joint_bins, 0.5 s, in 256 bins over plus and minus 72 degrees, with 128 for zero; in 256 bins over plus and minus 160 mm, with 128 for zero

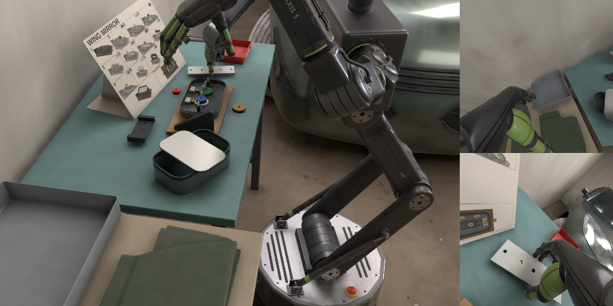R joints 91 67 -120 107 -124 91 -39, 397 -454 845, -1 -1 -100, -4 -100 1, 58, tips 15 11 125, 24 84 125, 6 84 125, -10 40 66, -22 39 60. L joints 126 54 -68 74 83 -110 19, 459 381 1353, 0 0 -100, -100 0 0, 96, tips 15 12 123, 21 -106 124, 4 -106 125, -13 -107 122, -28 -104 102. Torso joints 429. Base. Camera 480 1217 1791, -7 -77 -63, -100 9 1

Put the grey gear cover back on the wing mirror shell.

127 128 128 128 128 127 128 96 129 144 125 127 120 127 128 120 126 128 128 126 129 128 126 128 128 128 128 128 128 128 255 128 128 128 128 128 128 128 128 128 128 128 128 128 128 128 128 128 128 128
